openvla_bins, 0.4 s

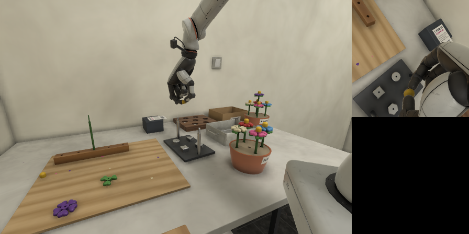R 41 -58 705, 29 96 4, -63 16 76, 3, tips 25 48 154, 26 83 157, 9 63 91, -15 59 82, -31 58 74. Base. Camera 365, -1 -96 -27

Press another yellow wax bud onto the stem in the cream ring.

173 133 101 119 79 130 1 128 128 128 128 128 128 128 128 128 128 128 128 128 128 128 128 128 128
